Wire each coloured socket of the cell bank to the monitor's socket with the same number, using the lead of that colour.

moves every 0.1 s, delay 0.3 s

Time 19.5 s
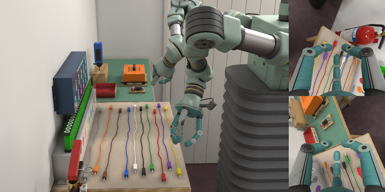C521 R512629631467574558537567435026t500478647i518510646m482510646e540548655 L526629489470574440467433433026t500521646i518490646m482490646e537539472

R518532458500504500500 L500532502500511500500e494543491
R519533456 L500533503500512500500e496546489
R519532459500503500500 L500532504500511500500e498546487
R516526466500503500500 L501526503500509500500e501541487
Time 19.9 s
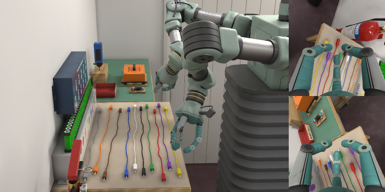C521 R516638619469574559534567434026t500478647i518510646m482510646e533552642 L525639490464574444460433437026t500521646i518490646m482490646e535550469

R512521474 L501521503500507500500e501531491
R508518485 L502518502500505500500
R505514494 L501514500e503521491
R503512500 L502511499e504520490
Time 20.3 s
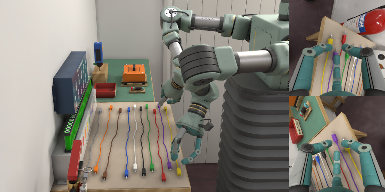C521 R521647608471574560532567433026t500478647i518510646m482510646e527559626 L525647491459575447454433441026t500521646i518490646m482490646e535564466

R503510501 L504509499500498500500e504520490
R502505501 L504504499500497500500
R503502501 L505502499500495500500
R503500501 L506501499500495500500
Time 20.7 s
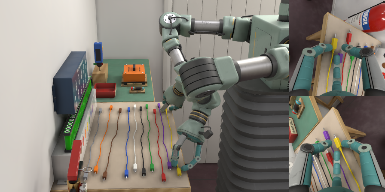C521 R522652607471574560532567433026t500478647i518510646m482510646e526563624 L525652490458574448453433442026t500521646i518490646m482490646e535570464

R504500501 L507500499500495500500
Ri501502501m500502501 L507500500500495500500i502498501m500497501
R504500501i502502501m500503501 L508500499500495500500
R504499501 L508500499500494500500i502497501
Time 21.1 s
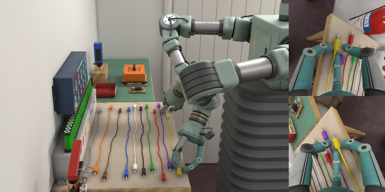C521 R522652607471574560532567433025t500478647i517509646m482509646e526564624 L526652490461574446456433440025t500521646i517491646m481491646e535571465

R504500501i503503502m500504501 L508500499500494500500i503497501m501496500
R504500501 L508500499500494499500m501495500
R504500500i503504502m501505501 L508500499500495499500i503496502m501495501
R504500500 L507499499500495500500i501498501
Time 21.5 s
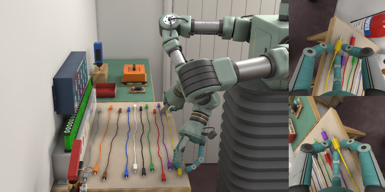C521 R523652607471574560532567433025t500478647i517509646m481509646e526564624 L528652490463574444460433437025t500521646i517491646m481492646e534570467

R504500500 L506499500500496500500i499501500m501494501
R504499501i504505502m501506501 L502499500
L498499499500498499500m501494501
L497499499m500494501
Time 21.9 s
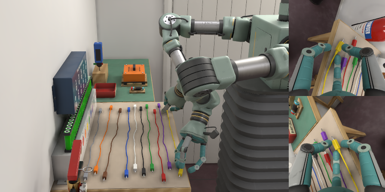C521 R524652607471574560532567433025t500478647i517509646m481509647e526564623 L530652490467574442463433435027t500521646i519488647m481491646e534569468

hold
R502500500i504504501m500505500 Lm498495502
Lm497495502
Rm500505500
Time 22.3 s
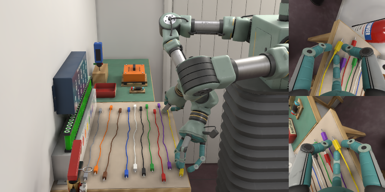C521 R524652607471574560532567433026t500478647i518510647m482510647e526563623 L529652489468575442464434434026t500521646i519489647m484489646e534569468

Lm496496502
Lm495496503
R502500500500501500500
R501500500500502500500i503504502m499504501 L500500499500498500500m494496503
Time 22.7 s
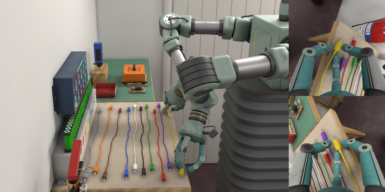C521 R524652607471574560532567433027t500478647i519511646m482511646e526563623 L529652489468575442464434434026t500521646i519489647m484489646e534569467

R500500500500503500500 L499500499500497500500
R499500500500504500500 L499500499500496500500m493496503
R499500500500505500500 L499500499499496500500
R499500501500505500500m498503502 L499500499499496500500m493496503
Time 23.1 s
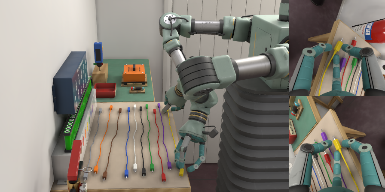C521 R524652607472574561531567433027t500478647i519511647m482512646e526563623 L529652489469575442465434434026t500521646i519489647m484489646e534569467

R498500501500505500500i502504501 L498499499500496500500
R498500501500505500500i501504501m497502502 L498499498500496500500m493495502
R498500501500505500500m496502502 L498499497500496500500
R498500502500505500500 L498500496500496500500
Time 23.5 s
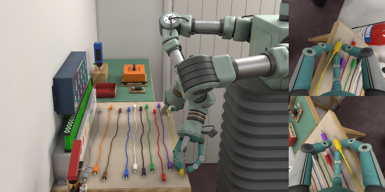C521 R524652607475574562527567431027t500478647i520511647m483512646e526563622 L529652489471574440468433433026t500521646i519489647m482490647e534568468

R498501504500504500500i499503501m496502502 L498500494
R499501506 L499501491500498500500
R500502507t500506500i494498500m503497501 L499502490t500495500i499501500m503501501
R500504505i494497500m504497500 L500504493m505502500
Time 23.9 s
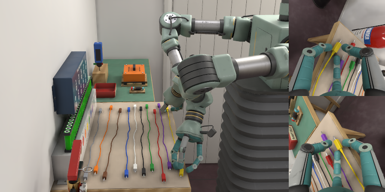C521 R523651607479574564524567430028t500478647i521511647m482512647e526563622 L528652488474575439471434431028t500521646i519489647m480489647e534568467

R500505503t500503499i497499499m502499499 L500505496t500495500i498501499m505502500
Rt500504498i494497497m506497497 Lt500499500i497501499m502499500
R501502501t500501500i499501500m501501500 Lt500497499i493503498m505501498
Ri499502501m501502501 Lt500494497i488505496m509502496
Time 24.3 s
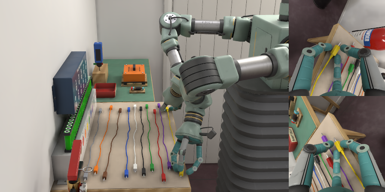C521 R523652609479574564523567430017t500483647i515507646m485507646e526563623 L528652486474575439471434431022t500517647i519490647m483493646e535568465

Rt500503501i502503502m498503502 Lt500494496i487505495m509503495
Rt500504500m498503501 Lt500494496i486506494m508504495
Rt500505500 Lm506503497
Rt500501499i498501500m503501500
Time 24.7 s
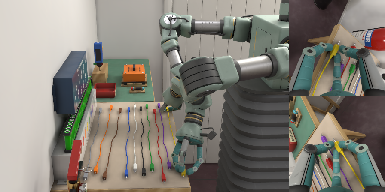C521 R523653609479574564523567430013t500485647i513506645m487506646e526564623 L528653486475575439471434431011t500511644i517492646m490495643e535569465

Rt500504497i493498497m507498497
Rt500507495i488495494m512495494 Lt500498500
R500498500t500508496i488495494m513495494 L497498498
R500494499t500505497 L497494499
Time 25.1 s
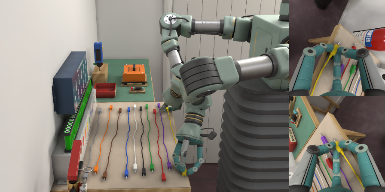C521 R523653609479574564523567430009t500489645i513505645m487505645e526564623 L528653486475575439471434431008t500509642i517492645m492496642e535569465

R501489497i488496494 L498490501
R502485494t500503499e500491499 L498485504e500490502
R502485494t500502499i487496493 L499484506
Li490504496
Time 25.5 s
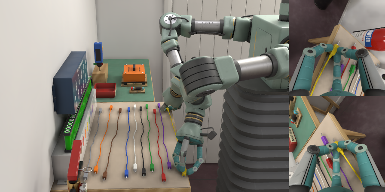C521 R523652609479574564523567430005t500493643i512504645m489504645e526563623 L528652486475575439471434431008t500508643i517490646m493496642e535568465

Rt500502499i486497493m512496493 Lt500500501i493501498m504499499
hold
Lt500499500
Rm512497494 Li491504496m504500499
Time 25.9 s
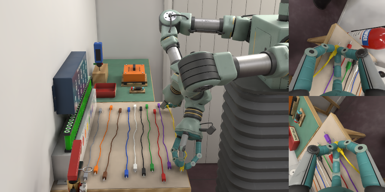C521 R523648607479574564523567430005t500493643i512504645m489504645e526560623 L528649487474575439471434431007t500509643i515493646m491497643e534565466

hold
R499498500500498500500t500501500 L503498501500502500500
R496497500500495500500i486498493 L506497501500505500500i492503496
R492495499500491501500 L511495502500509500500
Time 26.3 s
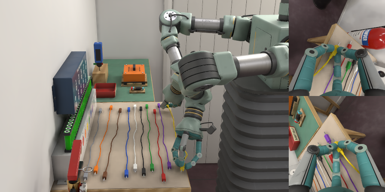C521 R523648607479574564523567430005t500493643i512504645m489504645e526560623 L527649487474575439471433431007t500508643i514494646m490497644e534565466

R489494498500487501500i485498493m513497494 L514493502499512501500
R485491496500482501500 L517491505499516501500
R481488494501479501500m513497493 L516490508499519502500
R476482489501476502500 L509488512499521501500i492502496
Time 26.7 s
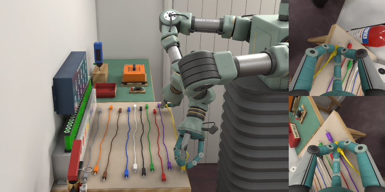C521 R520647607474574562528567432005t500493644i512504645m489504645e526560624 L530648488469575441466433434007t500508643i514494646m490497644e534564466

R473476484501475502500 L498486516499522501500e500499498
R469468477501475502500 L483483522499522501500e502499493
R467461471501475502500i485498492m514498493e504490511 L470481527500522501500m505500498e504501487
R466457466501475502500 L461480531500522502500e506504484
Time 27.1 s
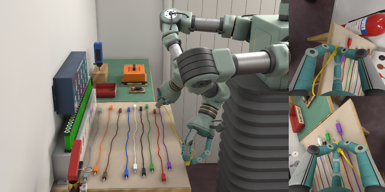C521 R512643603458573554544568442005t500493644i512504645m489504645e527558627 L532644491456573449453432444007t500508643i514494645m490497644e534563469

R467455463501476502500 L455479533500522502500e507507483
R468452461501476502500 L453478535499523502500
R469451460501476502500t501500500i484498492m514497493 L453478536499522502500
R471452459501475502500 L455478537499523502500i491503496m507501497
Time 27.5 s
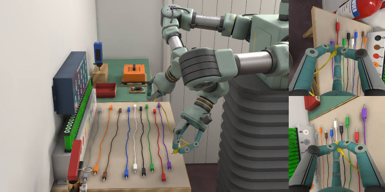C521 R501630592443572540557570457005t500493643i512505645m489505645e528554630 L520638501443573461441431457007t500508643i514494645m490497644e535563465

R472452458501475502500 L456478538499523502500t500498499i490503495m508502496
R473453456500475502500 L457479540499523501500t500497498i489504494m509502495
R474454455500475502500 L457480541500523501500
R474456453501475502500t500499501 L456483542500523502500
